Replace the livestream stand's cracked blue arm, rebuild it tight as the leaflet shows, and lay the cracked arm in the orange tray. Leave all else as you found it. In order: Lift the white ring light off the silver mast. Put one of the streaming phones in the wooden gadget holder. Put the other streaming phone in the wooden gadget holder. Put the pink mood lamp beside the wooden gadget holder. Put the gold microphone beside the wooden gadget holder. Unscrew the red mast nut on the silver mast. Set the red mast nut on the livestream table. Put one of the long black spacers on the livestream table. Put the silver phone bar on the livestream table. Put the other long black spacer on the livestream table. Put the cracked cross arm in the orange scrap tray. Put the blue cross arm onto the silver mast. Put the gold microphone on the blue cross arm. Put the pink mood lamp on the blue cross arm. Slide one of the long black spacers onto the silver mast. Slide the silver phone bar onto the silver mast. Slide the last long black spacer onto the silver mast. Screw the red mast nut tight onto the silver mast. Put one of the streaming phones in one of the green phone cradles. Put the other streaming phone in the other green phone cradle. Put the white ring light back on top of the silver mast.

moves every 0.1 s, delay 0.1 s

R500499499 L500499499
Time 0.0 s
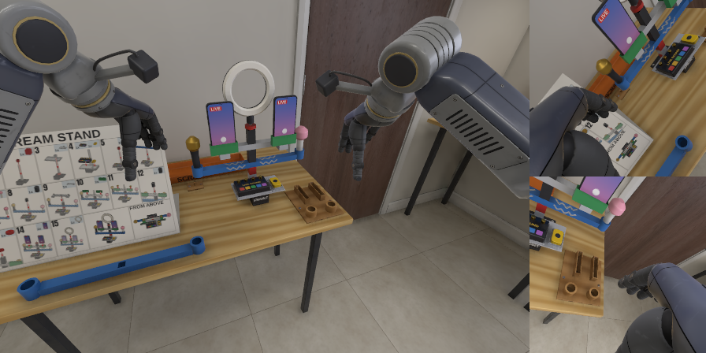C533 R544560360499600500506500600096t515488623i521606624m504606625r487607622l472604602e598548293 L444553348500600500494500400096t515512623i521394624m504394625r487393622l472396602e394556295 E504533

R500498499 L500498499
R500496499e500497501 L500495499e501496501
R500492499e500492500 L501491498e500492501
R501487498e500488500 L501488498e500488500
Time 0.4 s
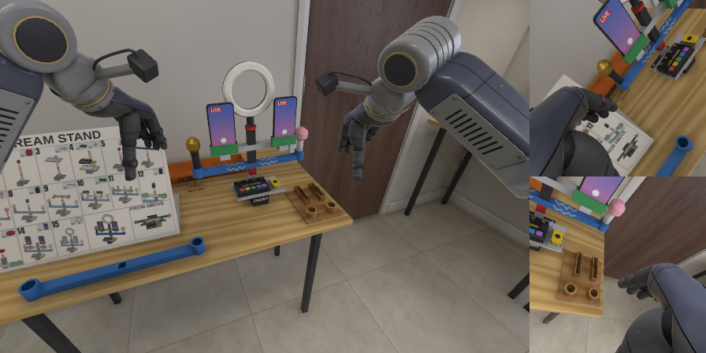C533 R544560360499600500506500600096t515488623i521606624m504606625r487607622l472604602e598548293 L443553348500600500494500400096t515512623i521394624m504394625r487393622l472396602e394557295 E504533

R501483498e500485500 L500484499e500485500
R500480499e499481501 L500479499e501481501
R500477499e499479501 L500476499e501478501
R500474499e498477501 L500474499e501476501
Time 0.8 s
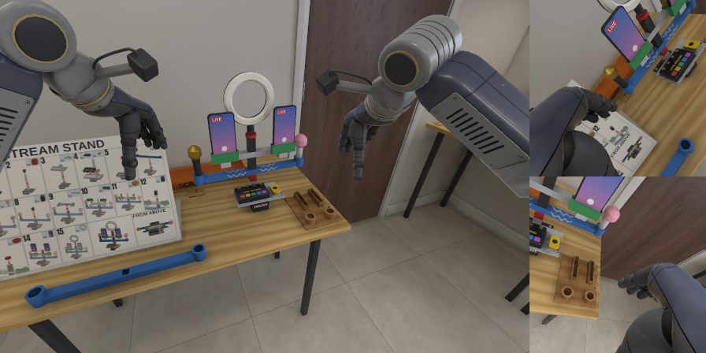C533 R544559360499600500506500600096t515488623i521606624m504606625r487607622l472604602e598549293 L444552348500600500494500400096t515512623i521394624m504394625r487393622l472396602e394557295 E504533

R500473499e498477501 L500474498e502476501
R500477499e499479501 L501477498e501479501
R500478499e499479501 L501478499e501479501
R501478499e500479500 L500478499e501479500
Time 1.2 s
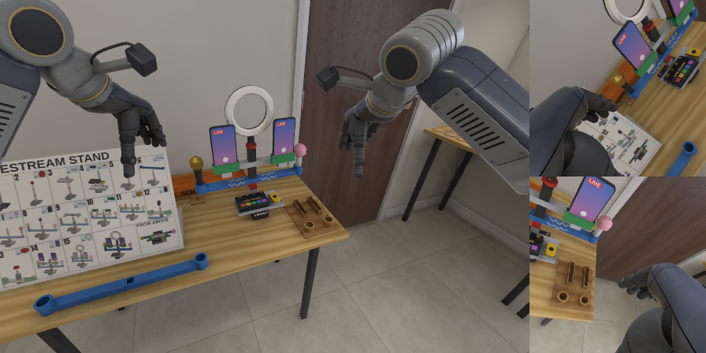C533 R544558360499600500506500600096t515488623i521606624m504606625r487607622l472604602e597548294 L444551348500600500494500400096t515512623i521394624m504394625r487393622l472396602e395556295 E504533

R501480498e500481500 L500480499e500481500
R500481498e500482501 L500481499e500482500
R500479499e499481501 L500480499e500480501
R500478499e499479501 L500478499e501479501
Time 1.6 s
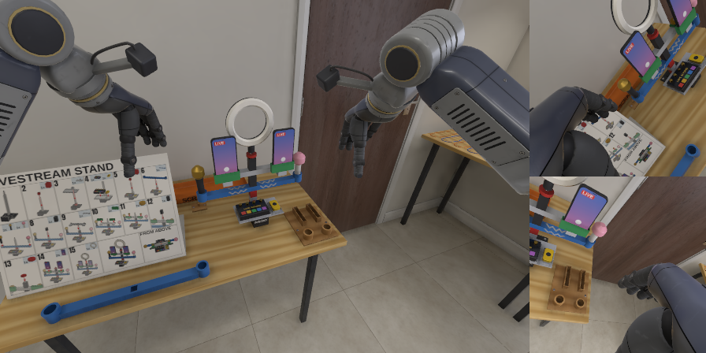C533 R544558360499600500506500600096t515488623i521606624m504606625r487607622l472604602e597548293 L444551348500600500494500400096t515512623i521394624m504394625r487393622l472396602e395556295 E504533

R500479499e500480500 L500479498e501480501
R500480498e500481500 L501480498e500481501
R501479498e499480501 L501479499e500480500
R501479499e499480501 L500479499e501480501
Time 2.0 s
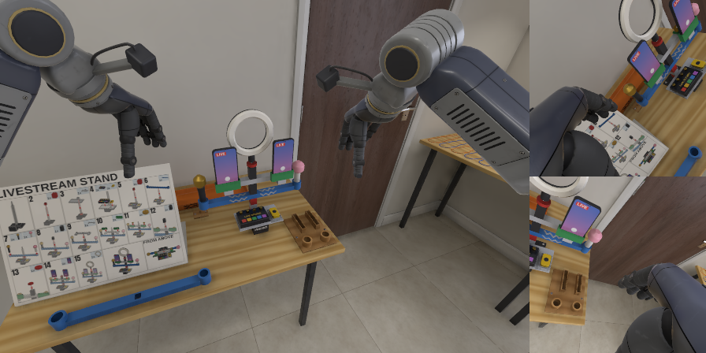C533 R544558360499600500506500600096t515488623i521606624m504606625r487607622l472604602e597548293 L444551348500600500494500400096t515512623i521394624m504394625r487393622l472396602e395556295 E504533

R500478499e499480501 L500478499e501480501
R500479499e499480501 L501479498e500480501
R500479498e500480500 L501479498e500479500
R500480498e500481500 L500480499e500481500
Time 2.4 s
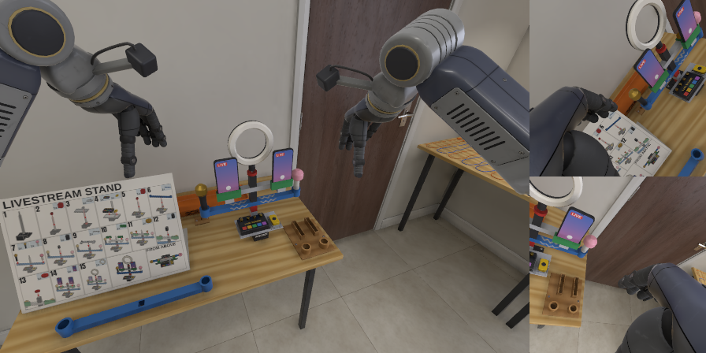C533 R544558360499600500506500600096t515488623i521606624m504606625r487607622l472604602e597548293 L444551348500600500494500400096t515512623i521394624m504394625r487393622l472396602e395556295 E504533

R501480499e499481501 L500479499e501481501
R501479499e499480501 L500479499e501480501
R500479499e499480501 L500479499e500480501
R500478498e499479501 L500478498e500479500
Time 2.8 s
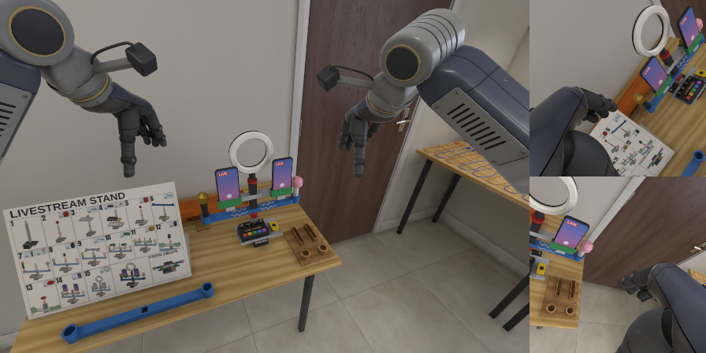C533 R544558360499600500506500600096t515488623i521606624m504606625r487607622l472604602e597548293 L444551348500600500494500400096t515512623i521394624m504394625r487393622l472396602e395556295 E504533

R500480498e500480501 L501479498e500480500
R500479498e500480501 L501479498e501480501
R501477499e499478501 L500478499e501479501
R501477499e499478501 L500477499e501478500
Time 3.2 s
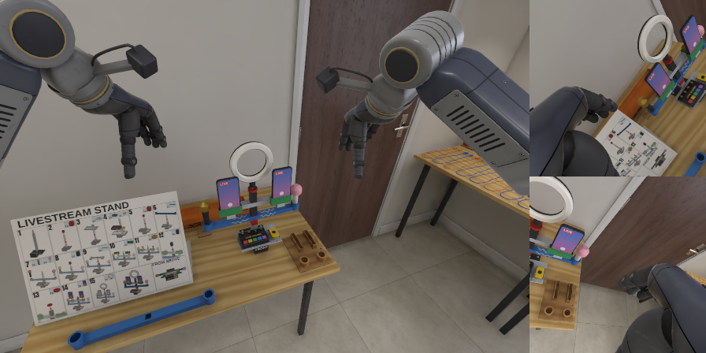C533 R544558360499600500506500600096t515488623i521606624m504606625r487607622l472604602e597548293 L444551348500600500494500400096t515512623i521394624m504394625r487393622l472396602e395557295 E504533

R500479499e499480501 L500479498e500479500
R500482498e500481501 L501481498e500482500
R500485498e501483500 L501485499e499484500
R501489499e501488500 L500489499e500489500
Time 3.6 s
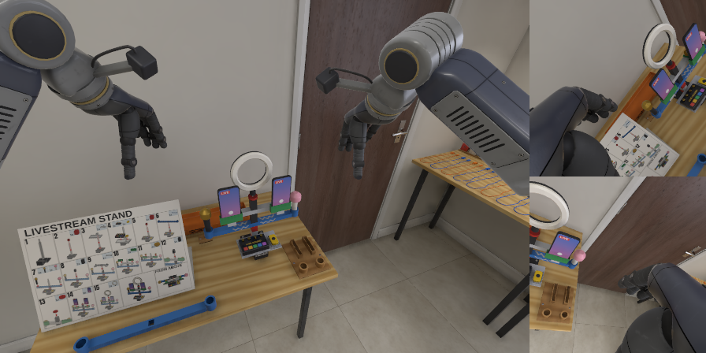C533 R544559360500600500506500600096t515488623i521606624m504606625r487607622l472604602e598548293 L444552348500600500494500400096t515512623i521394624m504394625r487393622l472396602e394557294 E504533

R501493499 L500493498e501493501
hold
hold
hold
Le504505505
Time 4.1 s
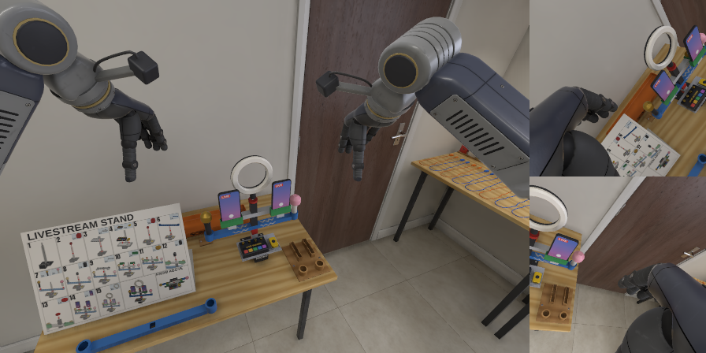C533 R544560360499600500506500600096t515488623i521606624m504606625r487607622l472604602e598548293 L444553348500600500494500400096t515512623i521394624m504394625r487393622l472396602e394556294 E504533

Le510509511
Le512513513
hold
hold
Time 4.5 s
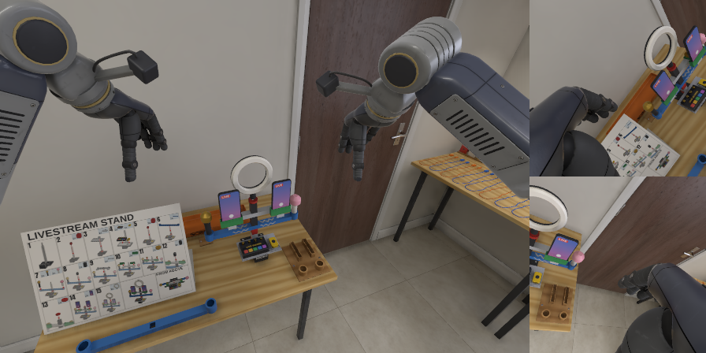C533 R544560360499600500506500600096t515488623i521606624m504606625r487607622l472604602e598547293 L444553348500600500494500400096t515512623i521394624m504394625r487393622l472396602e397560298 E504533

hold
hold
Re496506505
Re494515509
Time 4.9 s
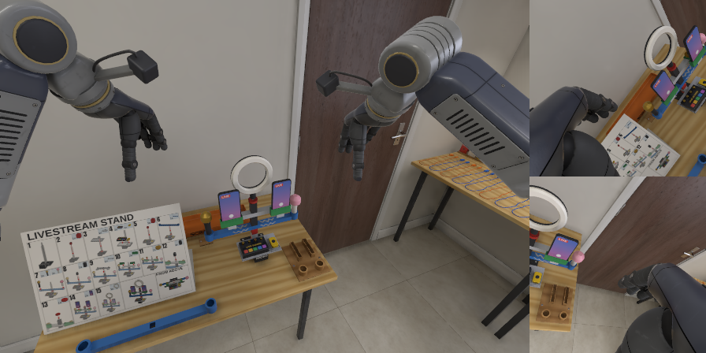C533 R544560360500600500506500600096t515488623i521606624m504606625r487607622l472604602e598547293 L444553348500600500494500400096t515512623i521394624m504394625r487393622l472396602e398560298 E504533

Re492516510
hold
hold
hold
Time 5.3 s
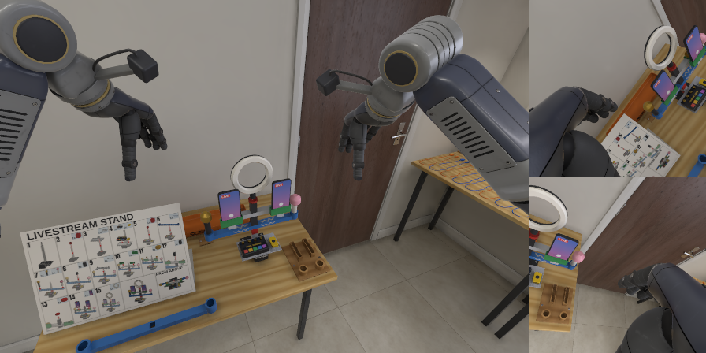C533 R544560360499600500506500600096t515488623i521606624m504606625r487607622l472604602e596552296 L444552348500600500494500400096t515512623i521394624m504394625r487393622l472396602e398560298 E504533

hold
B501500501
B506497505
B513493512
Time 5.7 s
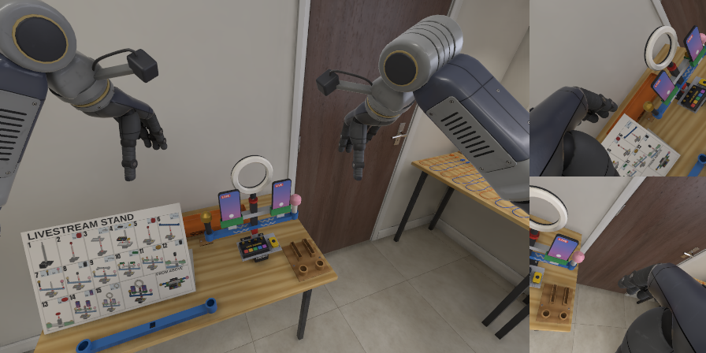C533 R544559360499600500506500600096t515488623i521606624m504606625r487607622l472604602e596552296 L444552348500600500494500400096t515512623i521394624m504394625r487393622l472396602e398560299 E504533

B522489521
B530486528
B537483533
B543481538
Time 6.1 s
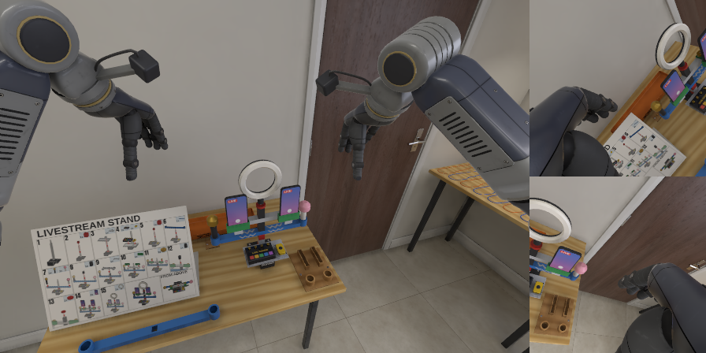C532 R544559361500600500506500600096t515488623i521606624m504606625r487607622l472604602e596552294 L444552349500600500494500400096t515512623i521394624m504394625r487393622l472396602e398560299 E504533

B547480543
B549479545
B550478546
B550478546
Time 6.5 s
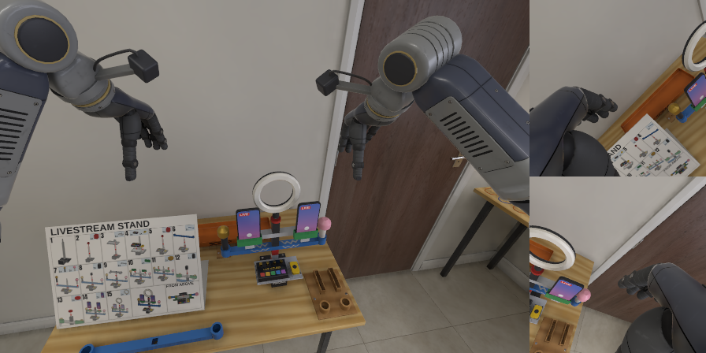C533 R544560360499600500506500600096t515488623i521606624m504606625r487607622l472604602e595552292 L444552348500600500494500400096t515512623i521394624m504394625r487393622l472396602e397560297 E504533

B548479544
B544480540
L499499498 B539482536
B533485531
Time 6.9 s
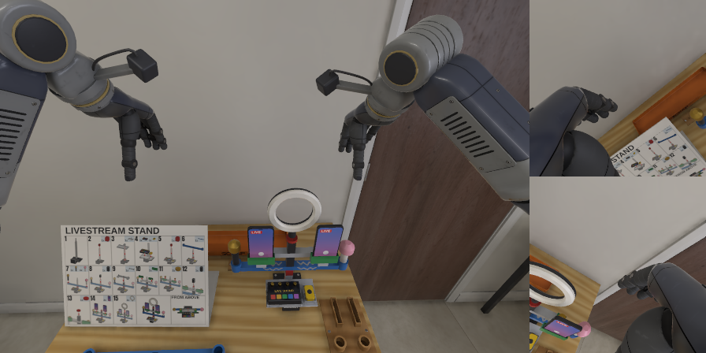C533 R544560360499600500506500600096t515488623i521606624m504606625r487607622l472604602e595552292 L443552348500600500494500400096t515512623i521394624m504394625r487393622l472396602e397560297 E504533

B526488524
B518491516
B509495509
hold
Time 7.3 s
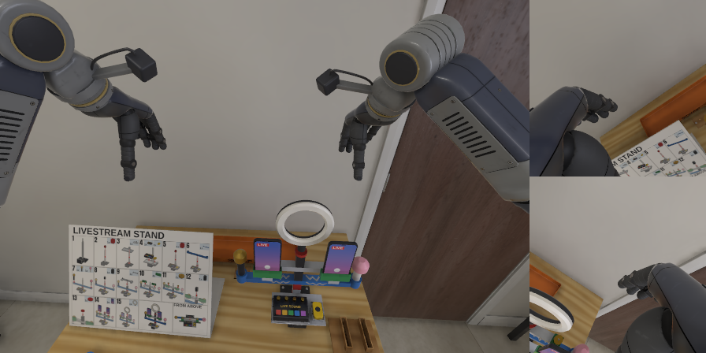C533 R544560359499600500506500600096t515488623i521606624m504606625r487607622l472604602e596552294 L443552347500600500494500400096t515512623i521394624m504394625r487393622l472396602e397560297 E504533

hold
hold
hold
hold
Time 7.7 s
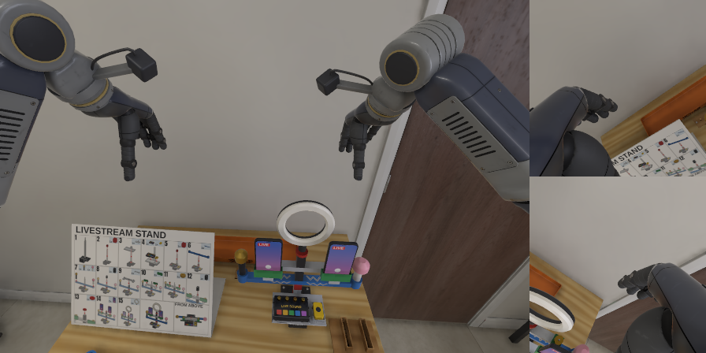C532 R544559360500600500506500600096t515488623i521606624m504606625r487607622l472604602e596552297 L444552348500600500494500400096t515512623i521394624m504394625r487393622l472396602e398560299 E504533

hold
hold
hold
hold
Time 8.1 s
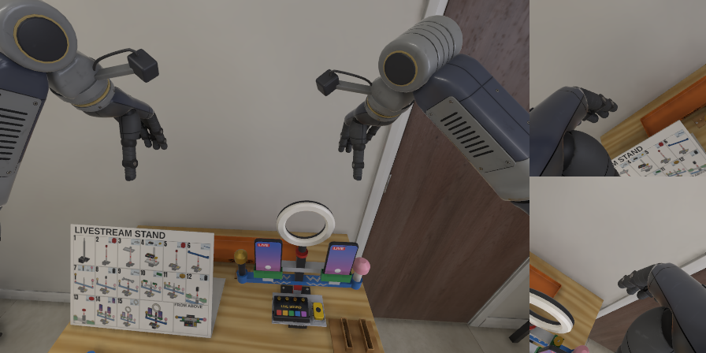C533 R544560360499600500506500600096t515488623i521606624m504606625r487607622l472604602e596552295 L444552348500600500494500400096t515512623i521394624m504394625r487393622l472396602e398560298 E504533

hold
E499509
E495532
E490561
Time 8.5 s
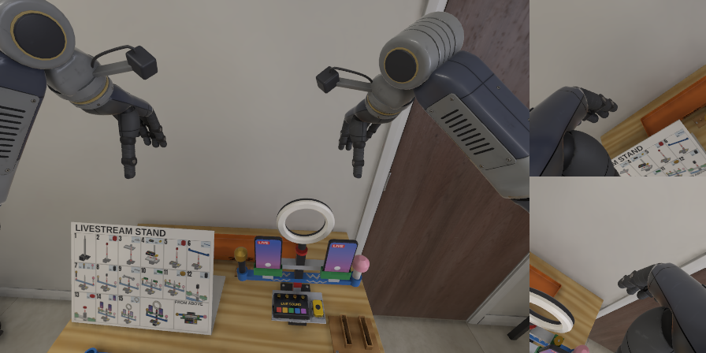C534 R544559360499600500506500600096t515488623i521606624m504606625r487607622l472604602e596552296 L443552348500600500494500400096t515512623i521394624m504394625r487393622l472396602e397560298 E503534

E487580
E487578
E491554
hold
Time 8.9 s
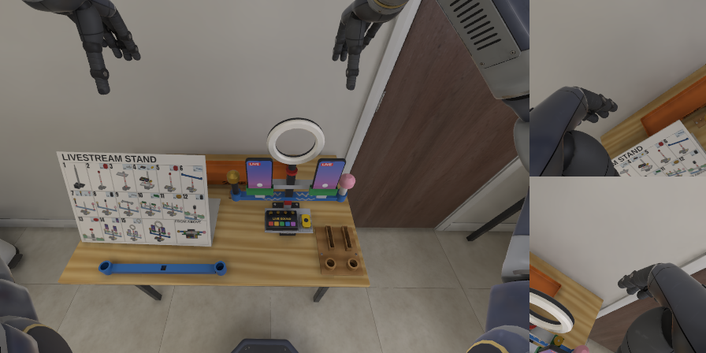C552 R536553366499600500500500600096t515488623i521606624m504606625r487607622l472604602e592545305 L437545348500600500500500400096t515512623i521394624m504394625r487393622l472396602e394553296 E501552

hold
hold
hold
hold
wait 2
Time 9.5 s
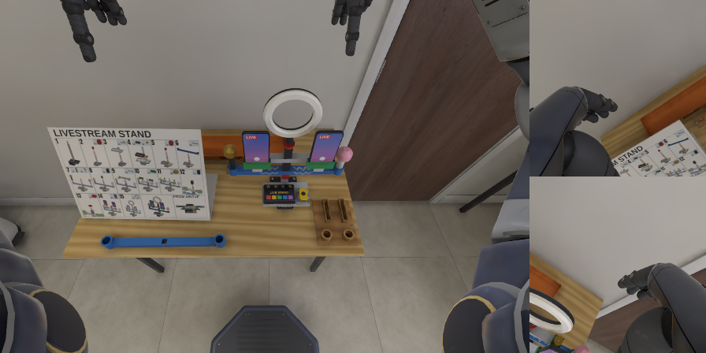C555 R535552367499600500499500600096t515488623i521606624m504606625r487607622l472604602e591544306 L436544349500600500501500400096t515512623i521394624m504394625r487393622l472396602e393552296 E500555

Lr500501500
Li501500500m501500500r500518501l500505503
Li502500500r501548490l503533506
Li502500500m502500500r502562461l507560489
Lr502543450l507556460
Lr501516459l502528455
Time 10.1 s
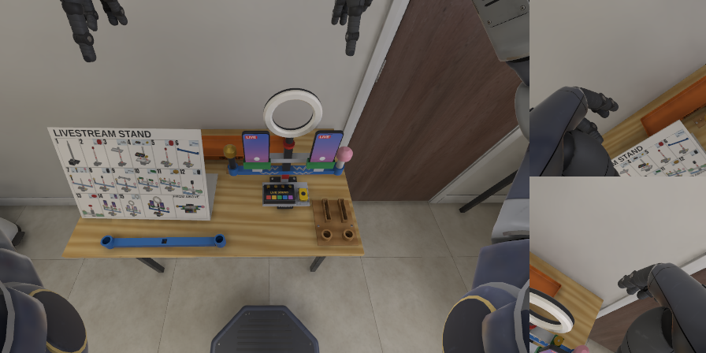C555 R535552367499600500499500600096t515488623i521606624m504606625r487607622l472604602e591544306 L436544349500600500501500400096t515512623i523395624m505394625r488444609l476433607e393552296 E500555

hold
Lr500500494l501500492
Lr501500498l501500498
Rr500499500 Lr501500498l501500498
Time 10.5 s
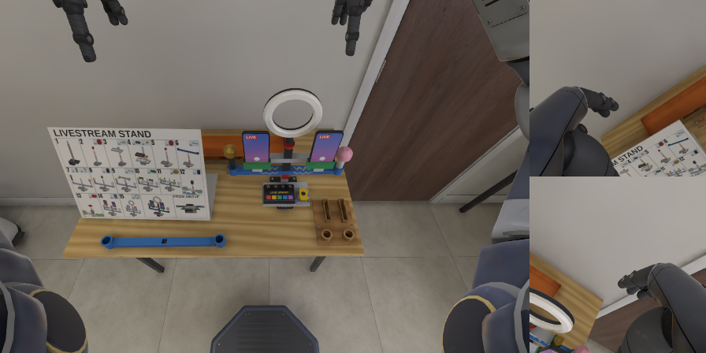C555 R535552367499600500499500600096t515488623i521606624m504606625r487607622l472604602e591544306 L436544349500600500501500400096t515512623i523394624m506394625r490460568l479462563e393552296 E500555

Ri501500500m501500500r500482501l500495503
Ri502500500r501452490l503467506 Lr500500499l500500498
Ri502500500m502500500r502438461l507440489
Rr502457450l507444460
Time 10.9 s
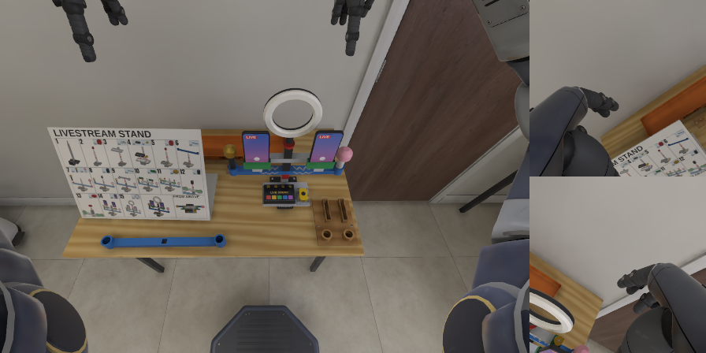C555 R535552367499600500499500600096t515488623i523605624m505606625r488570617l474581609e591544306 L436544349500600500501500400096t515512623i523394624m506394625r490460566l479461560e393552296 E500555

Rl502472455
Rr501498481
Rl501500492
R501501498t500503501i500494501m500497500r500500495l501500496 L502500499t500497501i501506501m500503500
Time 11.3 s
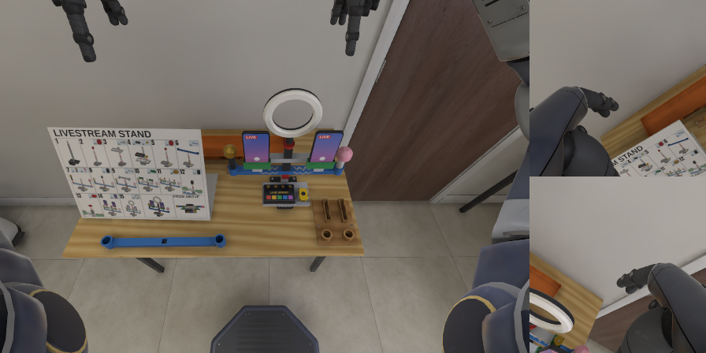C555 R535552367499600500499500600096t515488623i523606624m506606625r490540569l478539563e591544306 L436544349500600500501500400096t515512623i523394624m506394625r490460566l479461560e393552296 E500555

R505509495t500511501i500485501m500488500 L509504502t500489501i501515501m500512500e501499501
R510517492500500499500t500512501i501486501m500488500 L518508505t500488501i500514501m500512500e501493500
R513522491500500498500t500512500i501489500m500488500 L530513509t500487500i500511500m500512500e503487501
R513523490t500511500i500489500m500488500 L540518512t500489500i500511500m500512500e505482502
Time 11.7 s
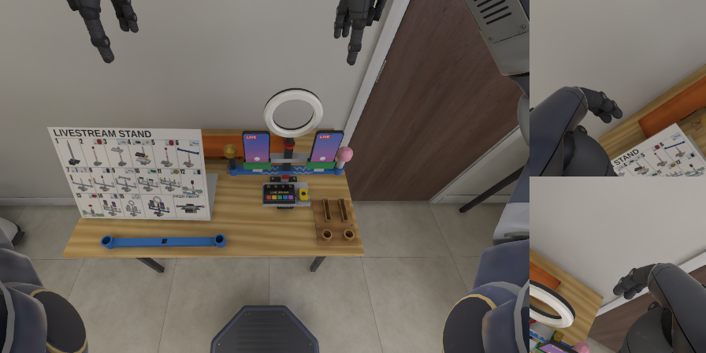C555 R538557365501600500499500600078t515499624i524591626m506595625r490540566l479539560e594547305 L441547351500600500501500400079t515501624i524409626m506405625r490460566l479461560e394551296 E500555

R512522490500500499500t500512500i500489500m500488500 L544521514t500487500i500511500m500512500e509478504
R512522490t500513500i500489500m500488500 L544521515t500488500i500505500m500512500e515487511
R512522490500500498500t500511500i500489500m500488500 L543521515t500496500i500505500m500505500e523497519
R511522491t500510500i500494500m500489500 L544522515t500497500m500504500e528504523
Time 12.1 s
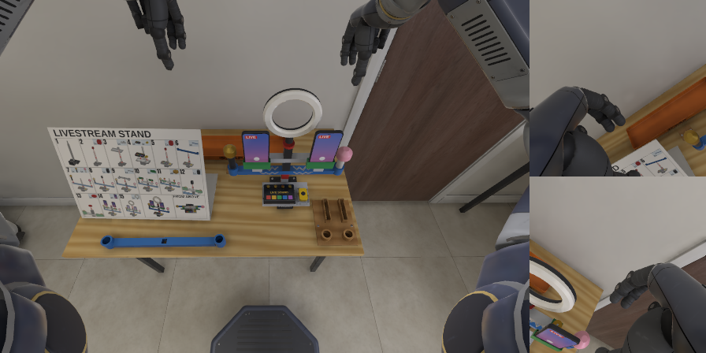C555 R543567361502600500499500600049t515514624i524577626m506580625r490540566l479539560e600554302 L460556358500600499501499400051t515486624i524420626m506420625r490460566l479461560e397543298 E500555

R511522491500500499500t500504500i500496500m500495500 L544522515t500498500e530504522
R511523490500500498500t500503500i500498500m500497500 L544521514t501483498i499508499m500509498r500500498l500499498
R512522489t500499500 L543520514t500498500i500501500m500502500r499500500l500500499
R511522490500499499500t500508499i499495499m500495499r500500499l500500499 L543521514i500498500m500499500r500500501
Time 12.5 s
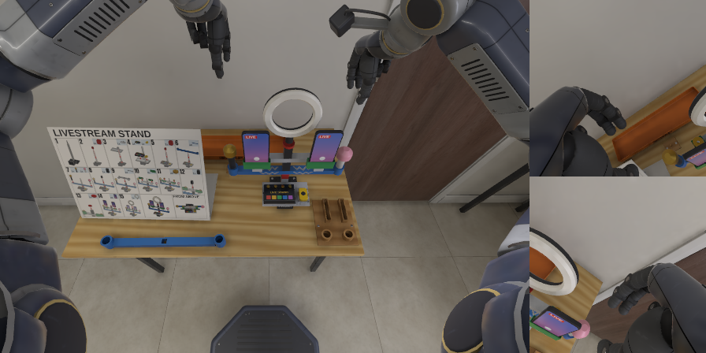C555 R548577358505600500499500600036t515520624i524571626m506572625r490540566l479539560e605561296 L479566365500600499501499400036t516477624i523427625m506426624r490460565l478461559e410544308 E500555

R511522490500499499500t500502500i500500499m500499500r500501500 L543522514501499500500
R511522490500500498500i500501500r500500501 L543521515
R511522490t500499500r500500501e509512485 L543520514
R510522490500500499500m500501500 L542521512t500501500
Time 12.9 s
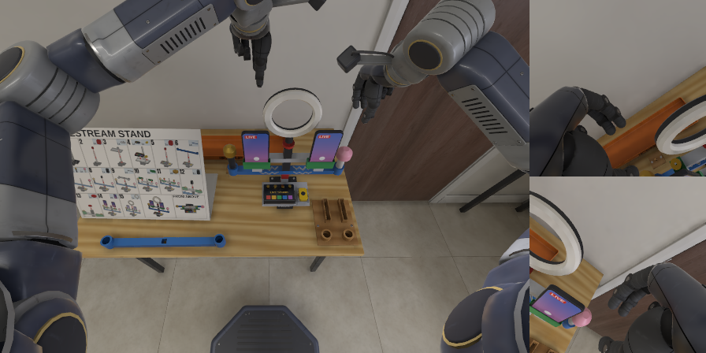C555 R553587354507600501499500600032t515523624i524570625m506570625r490540566l479539559e609569290 L498576372500600499502499400045t515483624i524423625m506423625r490460566l478461559e427548315 E500555

R510522490500500498500 L539518508
R510522490 L535515504
R510522490500500498500 L525510501
R510521491 L515506499
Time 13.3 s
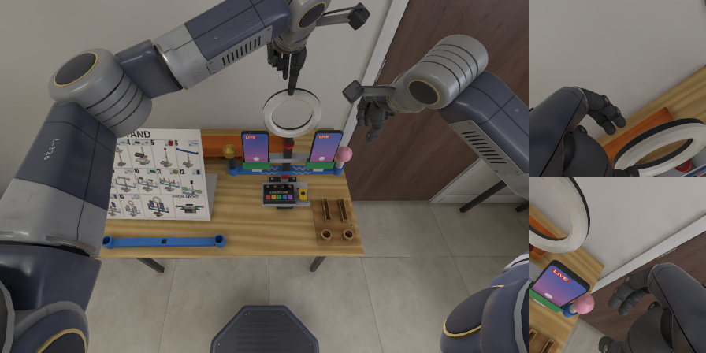C555 R558597350509600501499500600032t515523624i524571625m506571625r490540566l479539559e613576283 L515584376499600500502500400046t515484624i524423625m506423625r490460566l478461559e443551318 E500555

R505513493 L506502498
hold
R498499499 L498499499
hold
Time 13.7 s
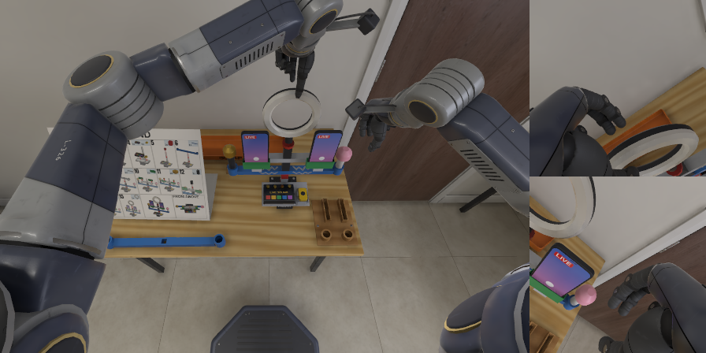C555 R560602348510599501499500600032t515523624i524571625m506571625r490540566l479539559e614580278 L518585376500600500502500400046t515484624i524423625m506423625r490460566l478461559e447552318 E500555

hold
hold
L499499497
R499498497 L498498497
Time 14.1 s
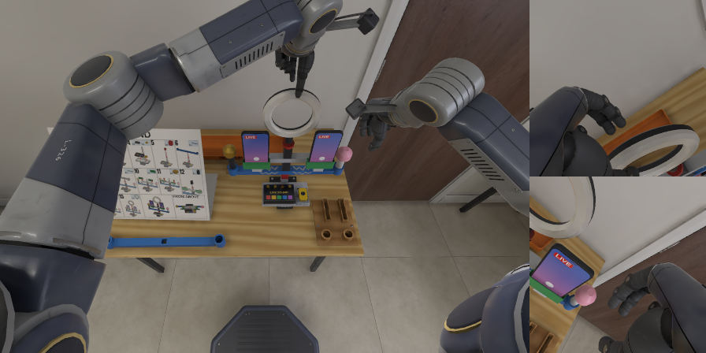C555 R560602348510599500499500600032t515523624i524571625m506571625r490540566l479539559e614580278 L518585376500600500502500400046t515484624i524423625m506423625r490460566l478461559e447552318 E500555

hold
hold
hold
hold
L499504499t500495500i500505500m500504500
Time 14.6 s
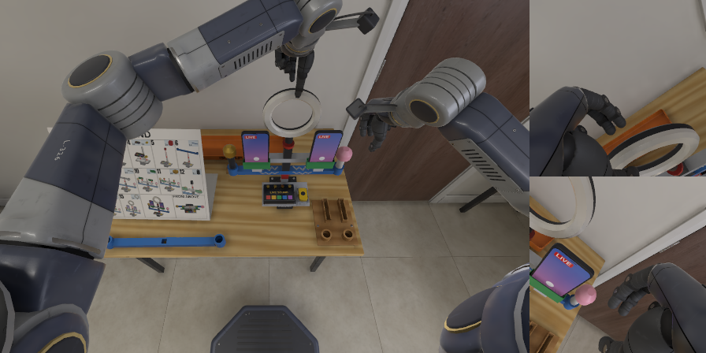C555 R561602348510599500499500600032t515523624i524571625m506571625r490540566l479539559e615580278 L518584376500600500502500400046t515484624i524423625m506423625r490460566l478461559e447552318 E500555

L499510499
L498513499t500495500i500505500m500504500
L498513500t500496500i500505500m500504500
L498511500t500496500i500505500m500504500e498503500
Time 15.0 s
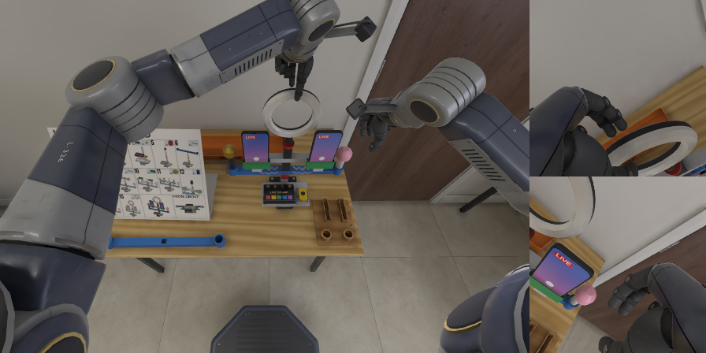C555 R560602348510599500499500600032t515523624i524571625m506571625r490540566l479539559e614580278 L518588376500600500502500400037t515479624i524428625m506427625r490460566l478461559e447554318 E500555

L498509499t500496500i500505500m500504500
L498504499t500496500i500505500m500504500
Lt500495500i500505500m500504500
Lt500495500i500506500m500504500
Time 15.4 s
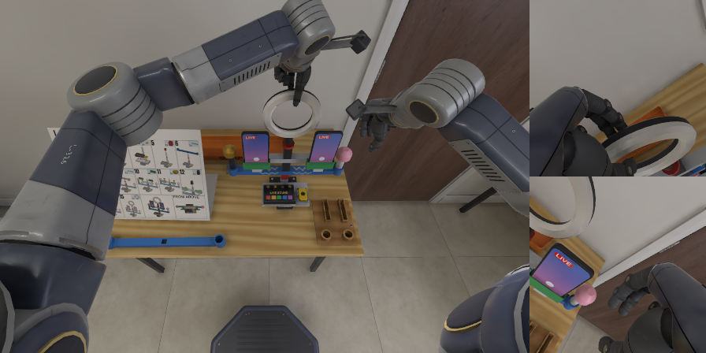C555 R560602348510599500499500600032t515523624i524571625m506571625r490540566l479539559e614580278 L517593376500600500502500400027t515475625i524434626m506432625r490460566l478461559e446555318 E500555

Lt500495500i500506500m500504500
Lt499500500i500501500m500504501
Lm500504500
Lt500497499i500504499m500500499
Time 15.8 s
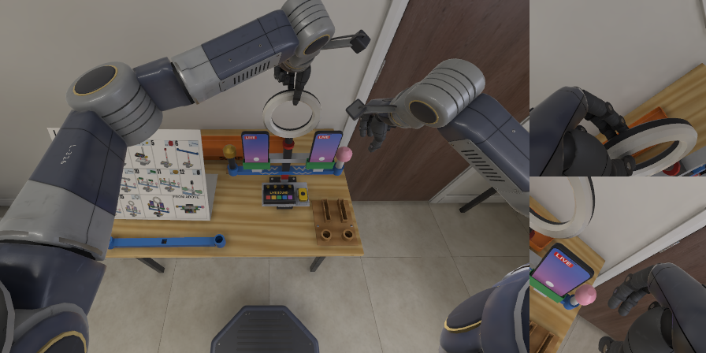C555 R560602348510599500499500600032t515523624i524571625m506571625r490540566l479539559e614580278 L517592376500600500502500400020t515472625i524437626m506437625r490460566l478461559e446555318 E500555

Lt501486497i499509498m500504498r500500498
Lt502475492i498513496m500509496r500500497l501499498
Lt503469488i497516494m500513494
Lr500500497l501499497
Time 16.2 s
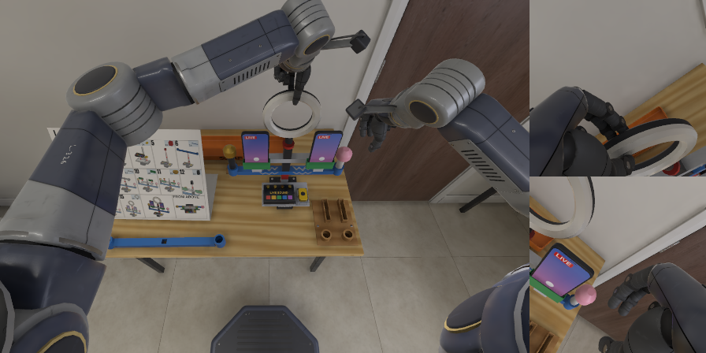C555 R561602348510599500499500600032t515523624i524571625m506571625r490540566l479539559e614580278 L517593376500600500502500400016t515470624i524439626m507438625r490460564l479460557e446555318 E500555

L499497499i497517494r500500497
L499494499l500500498
L499490499r500500497l500500498
L499487498
L499484497r500500497l500499498
